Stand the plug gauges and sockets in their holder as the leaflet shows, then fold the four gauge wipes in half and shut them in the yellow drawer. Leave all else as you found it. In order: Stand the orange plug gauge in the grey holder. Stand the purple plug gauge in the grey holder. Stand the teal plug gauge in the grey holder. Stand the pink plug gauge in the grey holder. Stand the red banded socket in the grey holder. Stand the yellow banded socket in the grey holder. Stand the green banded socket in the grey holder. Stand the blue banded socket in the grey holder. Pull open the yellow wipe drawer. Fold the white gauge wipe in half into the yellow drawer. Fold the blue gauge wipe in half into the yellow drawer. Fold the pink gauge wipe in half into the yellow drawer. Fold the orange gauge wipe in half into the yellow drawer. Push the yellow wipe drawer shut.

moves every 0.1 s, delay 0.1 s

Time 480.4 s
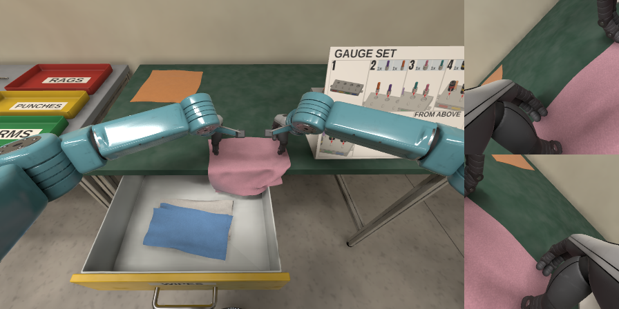C549 R536611358500600500495500600045t515517625i521576625m505576625e597556291 L488611357500600501498501400044t516483625i521424626m505423625e423562296 E500549

R501503501t501513498i500493499m500496499 Lt500497500m499501500
Rt501509498i500495499
Rt500503500m500496500
R500502500i500498500 Lt500495500i501501500m500502500
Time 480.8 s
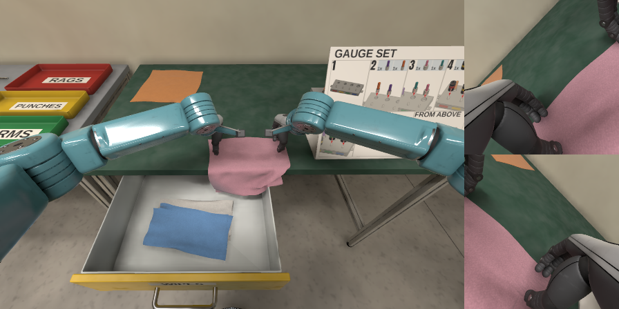C549 R536611359500600501495499600030t516527623i521571624m505573625e597556291 L488611357500600500498500400043t515483625i521426626m504425625e423562296 E500549

Rt499498501i500500501 Lt500494499i500503499m500501500
R500502500t499495501i500502501m499500501 L500502501t500490498i500506499m500503499
Rt499494500i500503500 Lt500487498i500508499m500503499
Rt500494500i500503500m500501500 Lt500491498
Rt500495500i500503500m500501500 L500502500t500496500i500503500m500502500
